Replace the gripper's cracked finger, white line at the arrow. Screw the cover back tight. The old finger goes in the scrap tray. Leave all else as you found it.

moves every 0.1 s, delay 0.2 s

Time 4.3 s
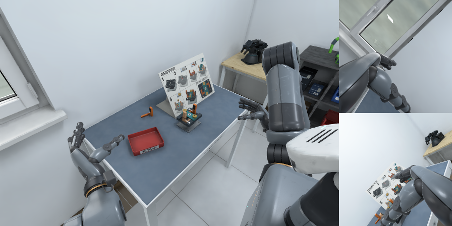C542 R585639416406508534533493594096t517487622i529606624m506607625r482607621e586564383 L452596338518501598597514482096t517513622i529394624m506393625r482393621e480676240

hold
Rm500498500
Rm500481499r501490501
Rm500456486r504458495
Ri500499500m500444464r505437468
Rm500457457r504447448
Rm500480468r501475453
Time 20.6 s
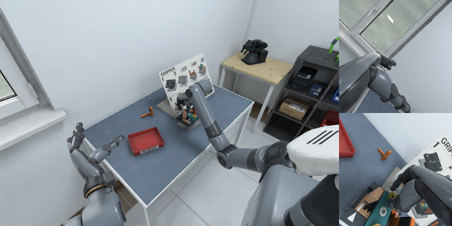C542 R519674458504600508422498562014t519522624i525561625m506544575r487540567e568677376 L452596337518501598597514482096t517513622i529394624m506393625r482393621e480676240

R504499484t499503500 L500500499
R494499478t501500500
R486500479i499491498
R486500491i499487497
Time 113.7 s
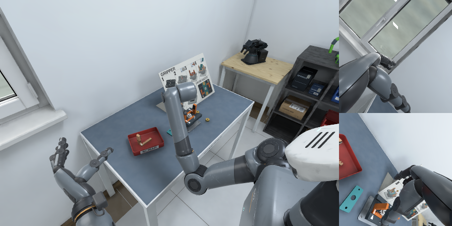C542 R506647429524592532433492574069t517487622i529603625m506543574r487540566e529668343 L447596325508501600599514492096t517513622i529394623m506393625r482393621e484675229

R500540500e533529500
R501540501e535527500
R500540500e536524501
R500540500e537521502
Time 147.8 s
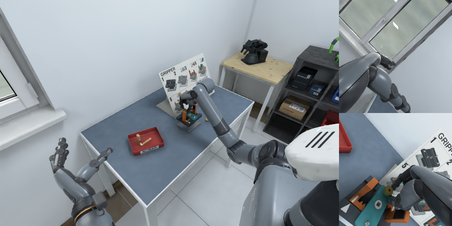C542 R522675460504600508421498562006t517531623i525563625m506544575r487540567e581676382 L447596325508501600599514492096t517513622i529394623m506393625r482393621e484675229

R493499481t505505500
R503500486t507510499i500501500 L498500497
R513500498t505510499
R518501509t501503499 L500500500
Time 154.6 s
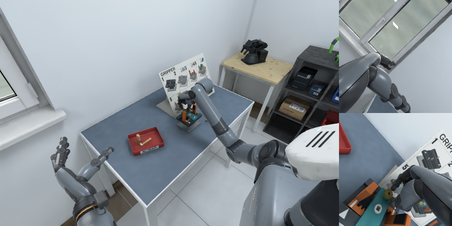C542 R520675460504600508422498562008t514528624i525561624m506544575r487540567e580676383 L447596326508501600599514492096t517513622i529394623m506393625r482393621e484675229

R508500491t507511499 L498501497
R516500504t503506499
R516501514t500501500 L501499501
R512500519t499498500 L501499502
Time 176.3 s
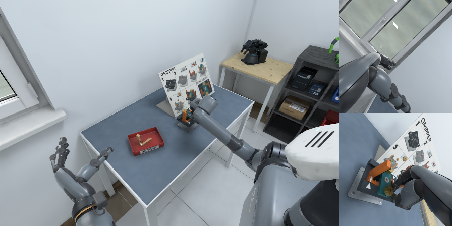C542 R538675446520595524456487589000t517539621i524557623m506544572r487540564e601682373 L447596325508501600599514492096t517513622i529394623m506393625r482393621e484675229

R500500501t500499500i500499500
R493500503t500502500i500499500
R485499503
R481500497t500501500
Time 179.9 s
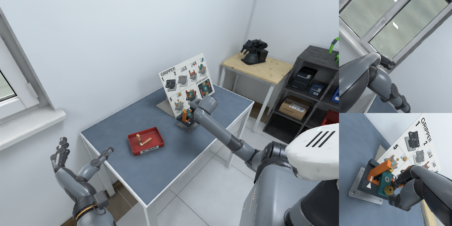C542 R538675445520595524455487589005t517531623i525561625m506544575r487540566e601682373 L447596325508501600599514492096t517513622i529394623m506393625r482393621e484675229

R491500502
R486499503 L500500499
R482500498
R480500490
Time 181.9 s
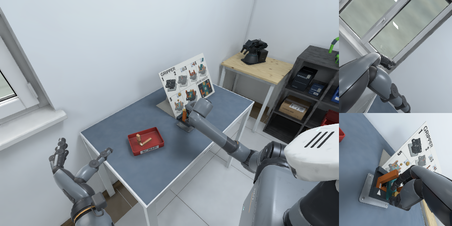C542 R532675441520595525455487589005t518532624i525562625m506544575r487540566e598683372 L446596325508501600599514492096t517513622i529394623m506393625r482393621e484675228

R503501514i499491498
R489500508i499493498 L501499501
R479499498i500499499 L499500500
R477500490i500501500 L498501499
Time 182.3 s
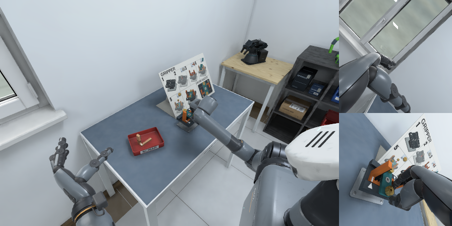C542 R537675445520595524455487589006t517531624i525563625m506544575r487540566e601682373 L447596325508501600599515492096t517513622i529394623m506393625r482393621e484675228

R486500486t505506499
R498500486t507511499 L498501498
R512500492t504509498
R521500500t501502500
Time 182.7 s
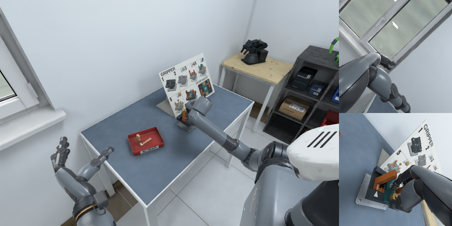C542 R531675442521595524456487589011t515525624i525562624m506544575r487540566e597682374 L447596325509501600599514491096t517513622i529394623m506393625r482393621e484675229

R520500509t499499500 L502499501
R515500516
R503500514i499491498 L503499502
R489500508i499493499
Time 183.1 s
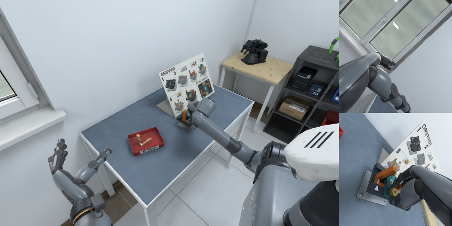C542 R535675442520595525455486588008t518532623i526570626m506544575r487540566e600683372 L446596324508501600599514492096t517513622i529394623m506393625r482393621e484675228

R480500499i500498500
R477500490i500501501 L498501499
R486500486t505506499i500502500 L498501499
R498500486t506511499 L497501498
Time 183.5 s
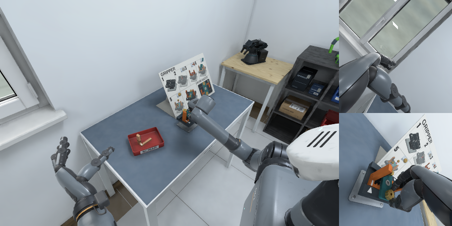C542 R534675446521595524456487589010t513525624i525560625m506544575r487540566e598682374 L447596325509501600599515491096t517513622i529394623m506393625r482393621e484675229

R511500492t504509499 L499500499
R521500500t500502500
R520500509t499499500 L502499501
R515501516i500495499
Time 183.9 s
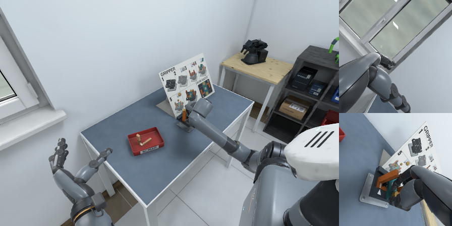C542 R532675440520595524455487589005t518532623i525562625m506544575r487540566e598683372 L446596325508501600599514492096t517513622i529394623m506393625r482393621e484675228

R503501514i499491498 L502499502
R489500508i499493499e493495510 L502499502
R480499499i500498500 L499500500
R478499490i500501501 L498501498
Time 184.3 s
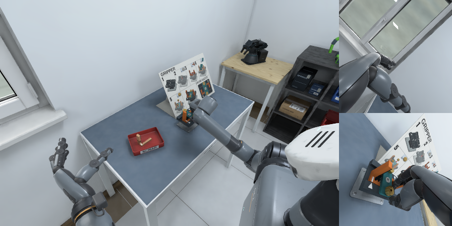C542 R537675445520595524455487589006t517531623i525563625m506544575r487540566e600682373 L447596325508501600599514492096t517513622i529394623m506393625r482393621e484675228

R486499485t505506499
R497500486t506511499i500501500 L498501498
R511501493t504509499
R521500501t501502500 L501499500
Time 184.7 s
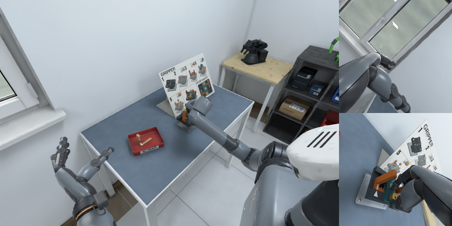C542 R531675442521595524456487589011t515525624i525562625m506544575r487540566e597682374 L447596325509501600599514491096t517513622i529394623m506393625r482393621e484675228

R520499509t499499500 L502499501
R516500515
R503501513t499498500i499491498 L503499502
R489500508i500493498
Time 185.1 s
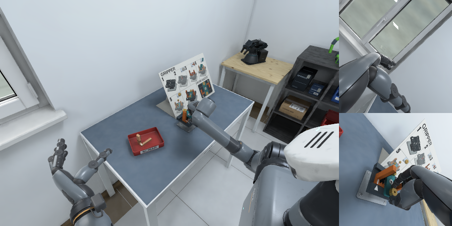C542 R535675442520595525455487588008t518532623i526569626m506544575r487540566e601683372 L446596324508501600599514492096t517513622i529394623m506393625r482393621e484675228

R480499499i500499500 L499500500
R477500490
R486500485t505506500 L498500499
R498500486t506511499 L498501498
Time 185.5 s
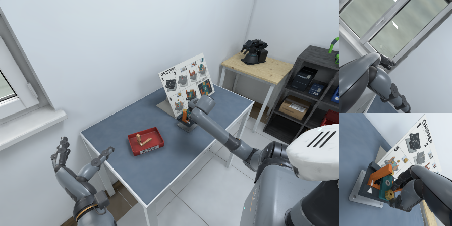C542 R534675446521595524456487589011t513525624i525560624m506544575r487540566e598682374 L447596326509501600599515491096t517513622i529394623m506393625r482393621e484675228

R512500493t504508499
R521500501t500502499
R518500510t499499500 L502499501
R513500516
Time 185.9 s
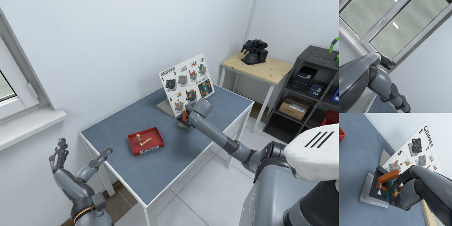C542 R532675440520595524455487589005t518532624i525562625m506544575r487540566e598683373 L446596325508501600599514492096t517513622i529394623m506393625r482393621e484675228

R509500511500501500500i499492498 L502499502
R504500504i500494498
Ri500499500
R498500499 L499500498
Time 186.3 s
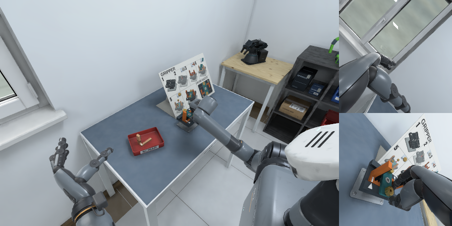C542 R537675445520595524456487589006t517531624i525563625m506544575r487540566e601682372 L447596325508501600599514492096t517513622i529394623m506393625r482393621e484675228

R497500500i500501501
R492500502
R486499503
R482500498
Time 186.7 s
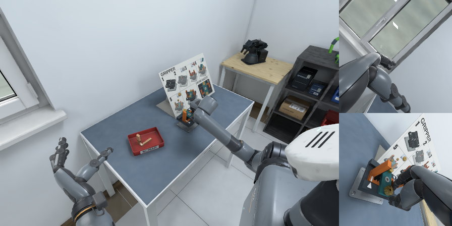C542 R537675445520595524456487589006t517530624i525562625m506544575r487540566e601682372 L447596325508501600599514491096t517513622i529394623m506393625r482393621e484675228

R480500491e492498504
R486500485t506508499
R498499486t507512499 L498501499
R513500493t504508499
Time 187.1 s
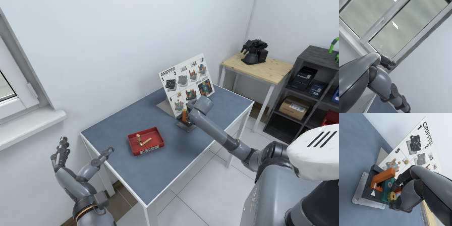C542 R532675444521595524456487589015t512521625i525562625m506544575r487540566e597682374 L447596325509501600599515491096t517513622i529394623m506393625r482393621e484674228

R523500501t500501500
R520500509 L502499501
R516501516
R503501514t499499500i499491498 L502499502e500502505
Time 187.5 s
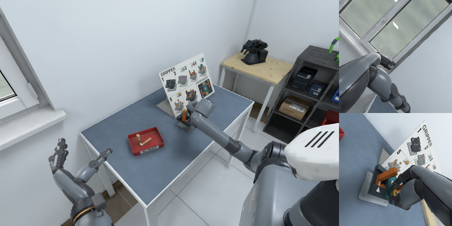C542 R533675440519595525455486588006t518533623i525567626m506544575r487540566e600683372 L446596324508501600599514492096t517513622i529394623m506393625r482393621e484674228

R489500508i499493498
R479499499i500499499
R477500490i500501500 L498501498
R486500485t505506499
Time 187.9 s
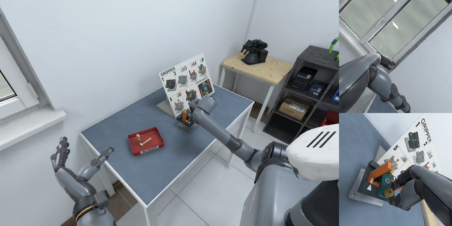C542 R536675446520595524456487589007t516529624i525561625m506544575r487540566e600682374 L447596325508501600599515491096t517513622i529394623m506393625r482393621e484675229

R498500485t507511499
R511500492t505509498 L499500500
R521500501t501502500
R520500509t499499500 L502499501
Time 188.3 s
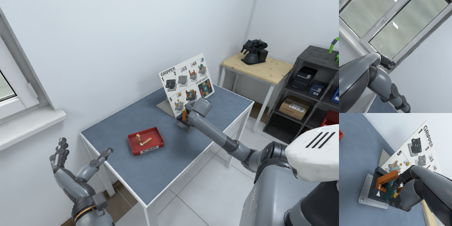C542 R531675441520595525456486589007t517530624i525562625m506544575r487540566e597683373 L447596325508501600599514492096t517513622i529394623m506393625r482393621e484675229

R516500515
R503500514i499491498 L503499502
R489500509i499492498
R480500499i500498499e489496508
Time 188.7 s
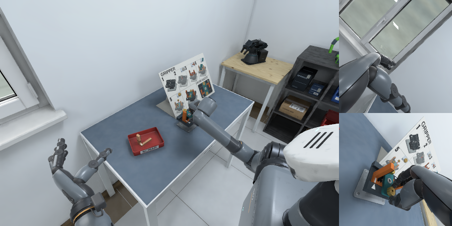C542 R537675444520595525455486588007t517531623i525567626m506544575r487540566e601683372 L446596325508501600599514492096t517513622i529394623m506393625r482393621e484675229

R477500490t501502500i500501501 L498501498
R486500485i500502501
R498500485t506511499 L498501498
R512500493t504508499
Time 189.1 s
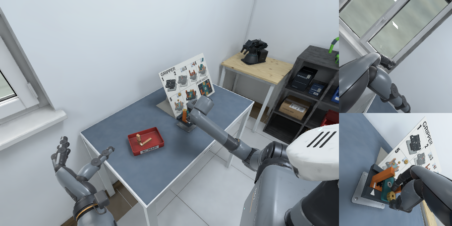C542 R532675444521595524456487589014t512522624i525561624m506544575r487540566e598682375 L447596325509501600599515491096t517513622i529394623m506393625r482393621e484675229

R521500501t501502500 L501499500
R520500509t500499500 L501499501
R515501515t499498500
R503501514i499491498 L503499502
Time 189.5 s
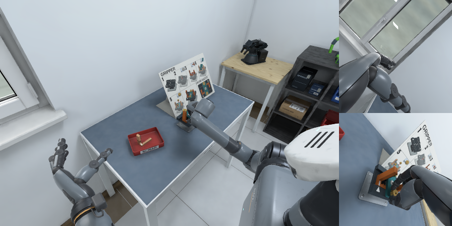C542 R533675440519595525455486588006t518532624i525567626m506544575r487540566e600683372 L446596324508501600599514492096t517513622i529394623m506393625r482393621e484675228

R489500508i499492498
R480499499i500498499
R477499490i500501500 L498501499
R486499485t504506499
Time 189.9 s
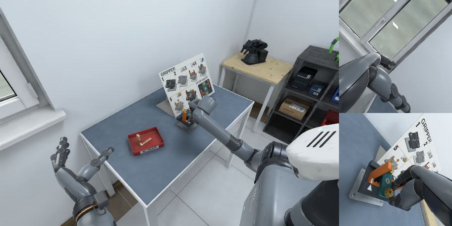C542 R536675446520595524456487589007t516529624i525561625m506544575r487540566e600682374 L447596325508501600599515492096t517513622i529394623m506393625r482393621e484675229

R498500486t506511499 L498500498
R512501492t503508499
R521500500t501502500
R520500509t499499500 L501500501
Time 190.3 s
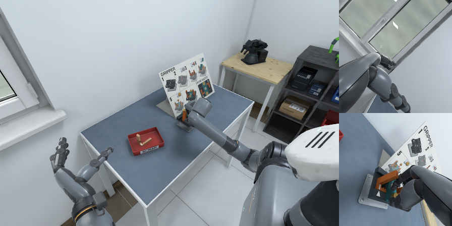C542 R530675441520595525456486589007t517530624i525562625m506544575r487540566e597683373 L447596325508501600599514492096t517513622i529394623m506393625r482393621e484675229

R516500516e509496503
R504501515i499491498 L503499503
R490500509i499492498
R480499499i500497500
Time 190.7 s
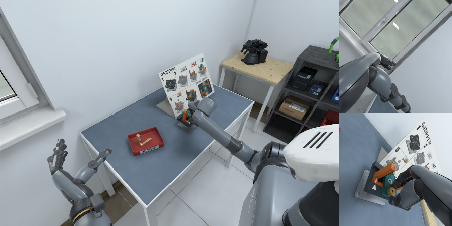C542 R536675444520595525455487588008t517531624i525567626m506544575r487540566e601682372 L446597324508501600599514492096t517513622i529394623m506393625r482393621e484675228

R477499490i500501501 L497501497
R485500484t505505500
R496499484t508510499
R511500492t506508499 L499500498
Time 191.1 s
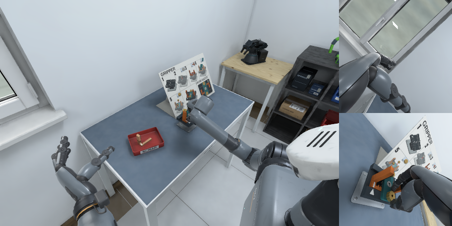C542 R532675444521595524456487589013t510523624i525561625m506544575r487540566e598681375 L447596326509501600599515491096t517513622i529394623m506393625r482393621e484675229

R521501501t501502500 L501499500
R520500510t499499500
R516500516 L501500502
R506500515i499492498 L503499503
